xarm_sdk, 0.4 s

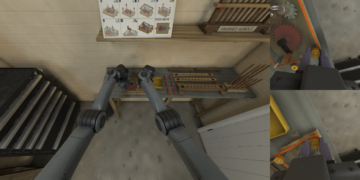R 674 -93 68, 0 0 -100, -95 32 0, 26. L 675 85 69, 0 0 -100, -85 53 0, 24. Base. Head 0 56. Camera 231 0 707, 56 0 -83, 0 -100 0
right.set_servo_cartesian([674.1, -93.2, 67.9, 179.9, 0.2, -108.4])
right.set_gripper_position(232)
left.set_servo_cartesian([675.1, 85.0, 68.5, 179.9, -0.2, -121.8])
left.set_gripper_position(217)
base.move(0.0, 0.0, 0.0)
head.move(-0.1, 56.0)

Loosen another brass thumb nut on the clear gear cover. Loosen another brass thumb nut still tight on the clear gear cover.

right.set_servo_cartesian([674.6, -94.1, 67.0, 180.2, -0.1, -54.0])
right.set_gripper_position(136)
left.set_servo_cartesian([675.3, 84.1, 67.6, 179.9, -0.1, -67.1])
left.set_gripper_position(133)
base.move(0.1, 0.0, 0.0)
